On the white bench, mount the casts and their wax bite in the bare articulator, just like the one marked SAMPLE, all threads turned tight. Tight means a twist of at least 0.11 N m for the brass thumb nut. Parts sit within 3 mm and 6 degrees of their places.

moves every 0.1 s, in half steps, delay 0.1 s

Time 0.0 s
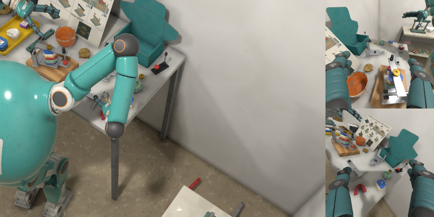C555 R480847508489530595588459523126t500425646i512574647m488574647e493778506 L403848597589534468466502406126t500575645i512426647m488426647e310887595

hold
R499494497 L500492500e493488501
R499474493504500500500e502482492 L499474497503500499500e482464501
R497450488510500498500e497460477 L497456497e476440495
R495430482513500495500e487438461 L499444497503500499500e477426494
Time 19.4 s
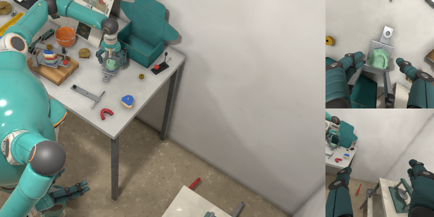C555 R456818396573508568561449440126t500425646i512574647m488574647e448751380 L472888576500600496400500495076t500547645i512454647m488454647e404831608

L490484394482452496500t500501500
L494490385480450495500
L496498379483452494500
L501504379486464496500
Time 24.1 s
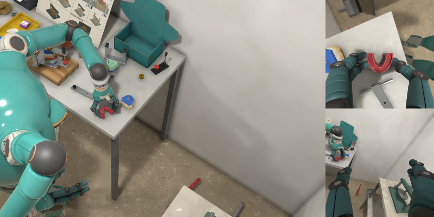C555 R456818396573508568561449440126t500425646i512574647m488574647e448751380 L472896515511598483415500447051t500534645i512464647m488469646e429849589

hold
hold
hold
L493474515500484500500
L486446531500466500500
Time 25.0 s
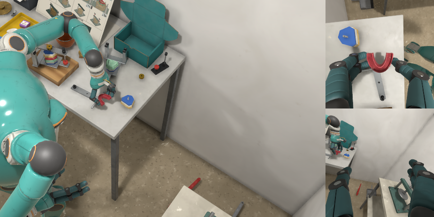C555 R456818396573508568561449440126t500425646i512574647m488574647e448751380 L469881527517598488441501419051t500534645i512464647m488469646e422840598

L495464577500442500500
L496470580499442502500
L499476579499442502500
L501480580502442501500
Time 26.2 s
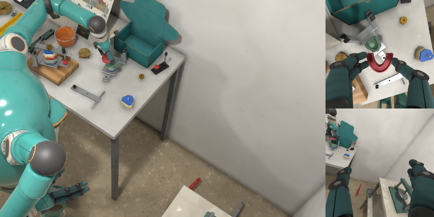C555 R456818396573508568562449440126t500425646i512574647m488574647e448751380 L470872576514598513563501423051t500534645i512464647m488469646e402830609

L511540538502442501500
L511548525502444501500
L510550507500454500500
L507546494500466500500
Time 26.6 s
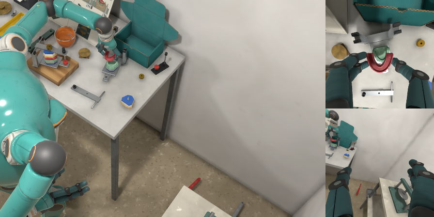C555 R456818396573508568562449440126t500425646i512574647m488574647e448751380 L472881583507598518589502455051t500534645i512464647m488469646e404836607

L505528494500482500500
L502510496501494498500
L501502498
hold
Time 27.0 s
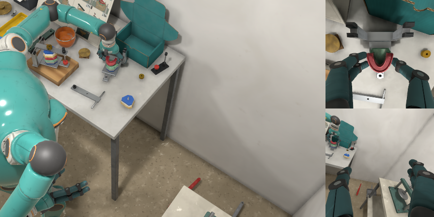C555 R456818396573508568561449440126t500425646i512574647m488574647e448751380 L473886582505598519594502467051t500534645i512464647m488469646e406838607

hold
hold
hold
L500504500
L502508501499502502500
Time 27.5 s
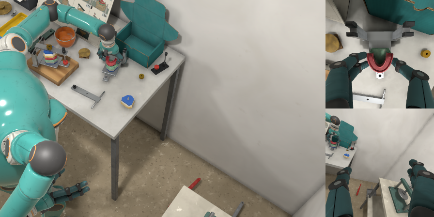C555 R456818396573508568561449440126t500425646i512574647m488574647e448751380 L473887582505598519594501466051t500534645i512464647m488469646e405838606

L502510501
L502512501
L500514500
L498512499
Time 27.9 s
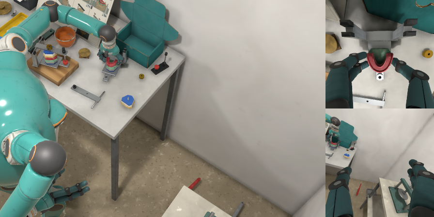C555 R456818396573508568562449440126t500425646i512574647m488574647e448751380 L474889582505598519594502466051t500534645i512464647m488469646e406839606

L500508500
hold
L500502500
hold
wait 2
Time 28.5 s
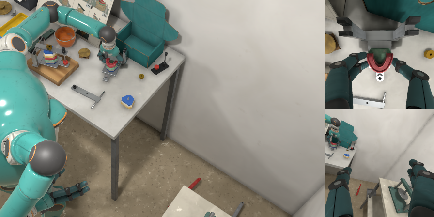C555 R456818396573508568562449440126t500425646i512574647m488574647e448751380 L474890582505598519594502466051t500535645i512464647m488469646e406840606

hold
Lt500493499i500510499m500501500
Lt500498500i500503500
Lt500501500i500499500m500499500
Lt500502500i500498500m500498500
Lt500503500i500497500m500496500
Lt500504500i500496500m500495500
Lt500510500i500490500m500488500
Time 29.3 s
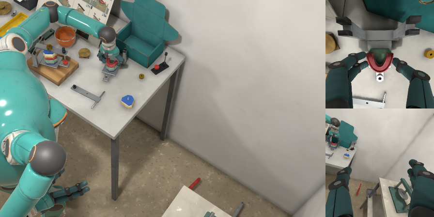C555 R456818396573508568562449440126t500425646i512574647m488574647e448751380 L473890582505598519594502466057t500538645i512461647m488466646e406840606

L500498500i500493500m500489500
Li500496500
Lm500496500
hold
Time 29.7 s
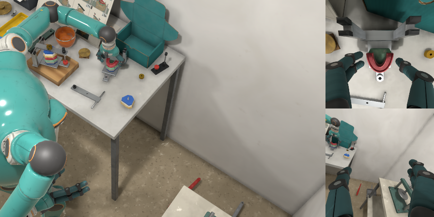C555 R456818396573508568561449440126t500425646i512574647m488574647e448751380 L473890582505598519594502466074t500546645i512454647m488455646e406840606

hold
L500496500
L499480497
L499464497e505474504
L499460497e506462507
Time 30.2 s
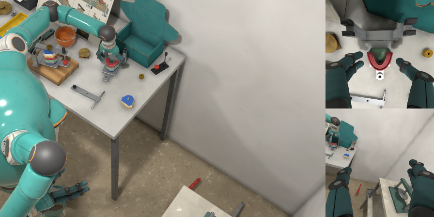C555 R456818396573508568561449440126t500425646i512574647m488574647e448751380 L473886582505598519594502466074t500546645i512454647m488455646e406837607

L500464496e506468505
L500478496
hold
hold
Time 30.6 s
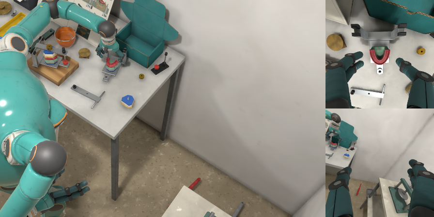C555 R456818396573508568561449440126t500425646i512574647m488574647e448751380 L473881581505598519594502466074t500546645i512454647m488455646e407833607

L500500500
L502500501501502498500t500504500i500496500m500496500
L512496497503510493500t500506500i500495500m500494500
L522494495507520485500
L526494488511534481500
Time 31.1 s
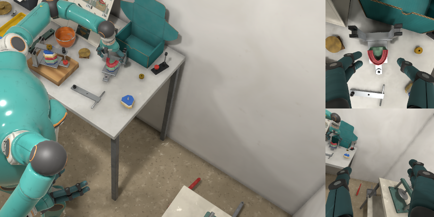C555 R456818396573508568561449440126t500425646i512574647m488574647e448751380 L476880580512597520591498459083t500551645i512451647m488450646e407833607

L522498481515544478500
L522500477518546475500
L521502474520548476500
L520502472521548479500
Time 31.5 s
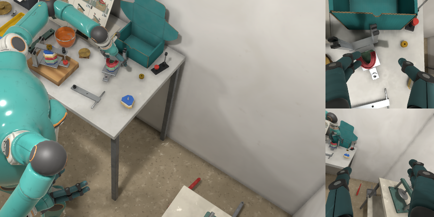C555 R456818396573508568561449440126t500425646i512574647m488574647e448751380 L481880576536590524571491430085t500552645i512450647m488449646e403833608

L521502470522548481500
L519504469522548486500
L518506466523548489500
L519506465526548492500
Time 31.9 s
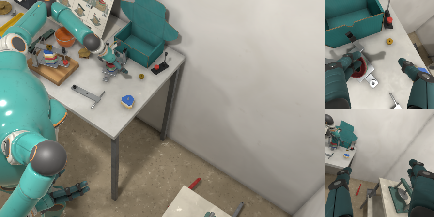C555 R456818396573508568561449440126t500425646i512574647m488574647e448751380 L486881569554581522540498409085t500552645i512450647m488449646e402834609

L520506465527548495500
L520504465527550499500
L519504465526550501500
L517504464524548505500
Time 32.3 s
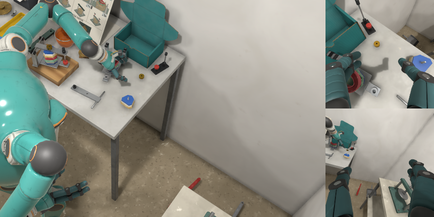C555 R456818396573508568561449440126t500425646i512574647m488574647e448751380 L490882561563576516504517401085t500552645i512450647m488449646e404834608

L517506464524548509500
L519506465523550513500
L516506465519552516500
L514506465515552516500
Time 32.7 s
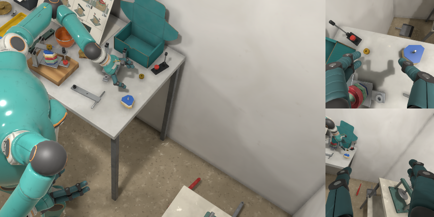C555 R456818396573508568561449440126t500425646i512574647m488574647e448751380 L494883553560580505467531411085t500552645i512450647m488449646e410832606

L513506466511550518500
L513506466508550521500
L512506468505552522500
L510506469501552522500
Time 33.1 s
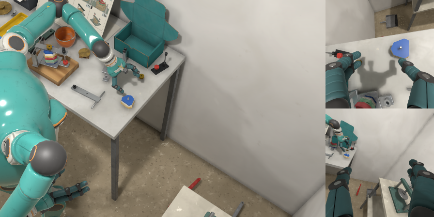C555 R456818396573508568561449440126t500425646i512574647m488574647e448751380 L496885545547588490432529433085t500552645i512450647m488449646e416828604

L508506473498550523500
L505506474495550524500
L503508475493552525500
L500510476491552524500
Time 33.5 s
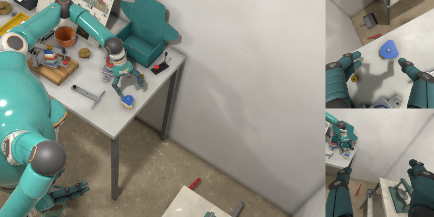C555 R456818396573508568561449440126t500425646i512574647m488574647e448751380 L497886539524593473408512462085t500552645i512450647m488449646e424828600

L497510479491548520500
L492506483491542514500
L491504491495532506500
L493502497498518504500
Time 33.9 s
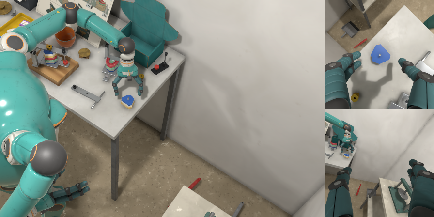C555 R456818396573508568562449440126t500425646i512574647m488574647e448751380 L495887535504593463400501492085t500552645i512450647m488449646e430830596

hold
L500502500
hold
L500502500
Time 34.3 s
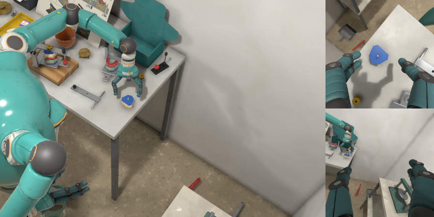C555 R456818396573508568562449440126t500425646i512574647m488574647e448751380 L495888535502593463400500495085t500552645i512450647m488449646e430830595

hold
hold
L502520492t500496500m500502500
L502538486t500492500i500503500m500504500
L501544487t500497500i500500499m500501500
